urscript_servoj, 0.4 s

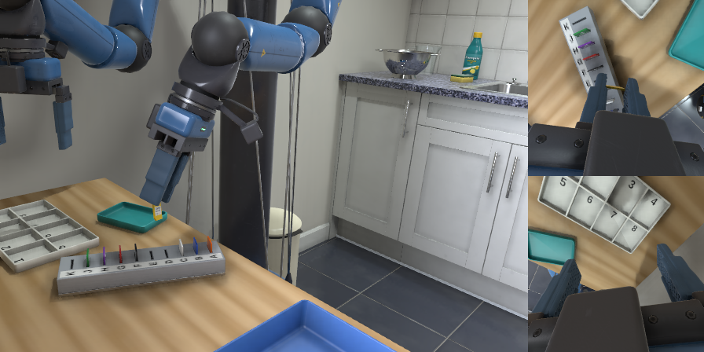R joints 13 18 97 0 -115 -13, 521 -317 142, 0 0 -100, 0 -100 0, 94. L joints -25 34 61 15 -77 -80, 618 -100 101, 17 -36 -92, -95 19 -25, 23. Torso joints 733. Camera 1199 40 332, -95 1 -32, 0 100 5
servoj([0.2259, 0.3199, 1.6889, -0.0001, -2.0092, -0.2260]) # right
rq_move(0) # right
servoj([-0.4388, 0.5911, 1.0610, 0.2647, -1.3367, -1.3898]) # left
rq_move(192) # left
set_torso([0.733])

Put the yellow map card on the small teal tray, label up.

servoj([-0.5061, 0.5448, 1.1567, 0.1743, -1.3749, -1.5856]) # left
rq_move(207) # left
